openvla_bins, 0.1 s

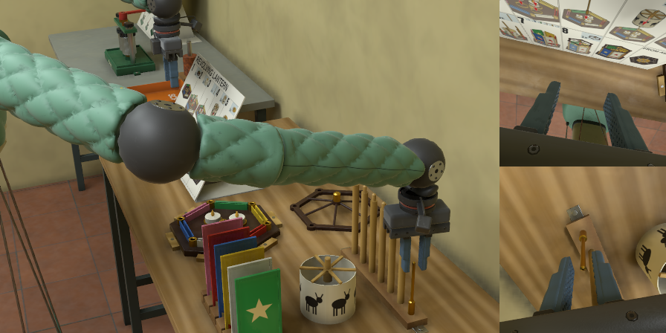R 308 182 1428, 5 90 43, -99 11 -12, 22. L -207 -231 2019, 4 90 43, 33 39 -86, 50. Base. Camera 920, -4 -90 -43

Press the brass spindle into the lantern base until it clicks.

128 128 128 128 128 128 51 128 128 128 128 128 128 117 128 128 128
